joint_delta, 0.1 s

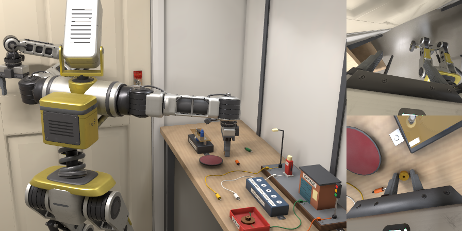R joints 83 80 -98 95 -92 75 -94, 391 -460 15, 0 0 -100, 95 32 0, 32. L joints 100 -14 58 138 -123 -104 -131, 169 384 245, 0 0 -100, 0 -100 0, 110. Torso joints 358. Base. Camera -1456 -842 846, 89 30 -34, 32 -95 1

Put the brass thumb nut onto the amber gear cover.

R500500500504495500504468 B500500500
